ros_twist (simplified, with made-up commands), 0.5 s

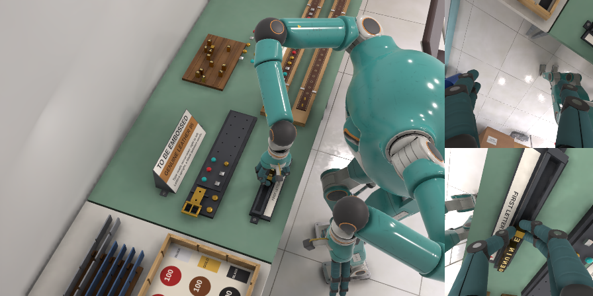R 408 104 38, 7 -2 -100, 100 3 7, 7, tips 0 -13 145, 12 9 146, -12 13 147. L 330 480 234, 0 0 -100, 0 -100 0, 126, tips 0 75 145, 12 -74 147, -12 -74 147. Base. Camera 634 978 1394, -5 -60 -80, -100 9 0

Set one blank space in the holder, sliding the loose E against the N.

right_twist: {linear: {x: -0.007, y: -0.017, z: 0.000}, angular: {x: 0.00, y: 0.00, z: 0.00}}
right_gripper: {position: 0.000}
right_thumb: {thumb_x: 0.000, thumb_y: 0.000, thumb_z: 0.000}
right_index: {index_x: 0.000, index_y: 0.000, index_z: 0.000}
right_middle: {middle_x: 0.000, middle_y: 0.000, middle_z: 0.000}
left_twist: {linear: {x: 0.000, y: 0.000, z: 0.000}, angular: {x: 0.00, y: 0.00, z: 0.00}}
left_gripper: {position: 0.126}
left_thumb: {thumb_x: 0.000, thumb_y: 0.000, thumb_z: 0.000}
left_index: {index_x: 0.000, index_y: 0.000, index_z: 0.000}
left_middle: {middle_x: 0.000, middle_y: 0.000, middle_z: 0.000}
cmd_vel: {linear: {x: 0.000, y: 0.000}, angular: {z: 0.000}}
